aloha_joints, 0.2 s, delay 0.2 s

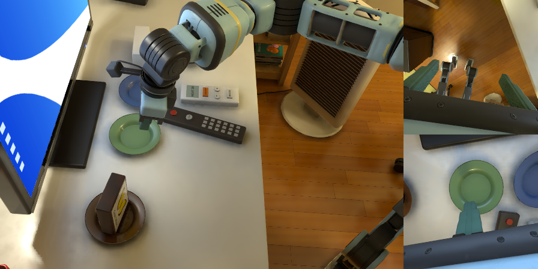R joints 75 80 -37 84 74 -84 40, 487 -637 72, 15 -14 -98, -64 -77 1, 0. L joints 147 8 -83 92 -67 98 -93, 431 -34 287, 0 0 -100, 0 -100 0, 110. Torso joints 291. Camera 812 -190 764, -46 -40 -79, -73 68 9
[2.572, 0.134, -1.456, 1.603, -1.163, 1.716, -1.618, 1.00, 1.307, 1.404, -0.653, 1.464, 1.300, -1.467, 0.694, 0.00, 0.291]

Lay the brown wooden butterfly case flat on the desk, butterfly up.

[2.572, 0.134, -1.456, 1.603, -1.163, 1.716, -1.618, 1.00, 1.285, 1.419, -0.658, 1.607, 1.210, -1.423, 0.868, 0.36, 0.291]
